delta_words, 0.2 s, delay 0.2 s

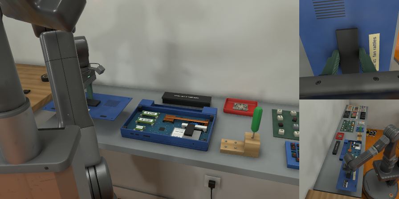R -281 531 1010, 0 100 0, -33 0 -94, 39. Base. Camera 1438, -3 47 88, 100 5 0

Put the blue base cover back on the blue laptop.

R right 85 up 25 near 30 tipaway 0 close 10 B500500500
